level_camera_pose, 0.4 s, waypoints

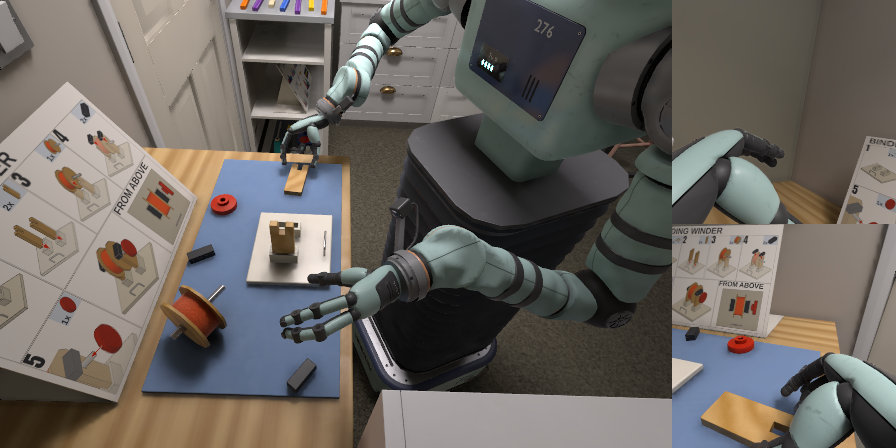R -63 509 636, -8 74 -67, -99 0 12, 35, tips 13 7 105, 13 72 106, 5 37 62. L -23 379 214, -94 34 7, 23 43 87, 81, tips 13 10 103, 18 -89 104, 3 -89 105. Base. Camera 548, 3 75 66, 100 -4 0
R484627409492574433401500512035t500500500i500500500m500500500 L494595304406534507523543587081t500500500i500500500m500500500 B500500500

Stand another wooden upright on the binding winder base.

R484631409492574433401500512033t500502500i500498500m500500499
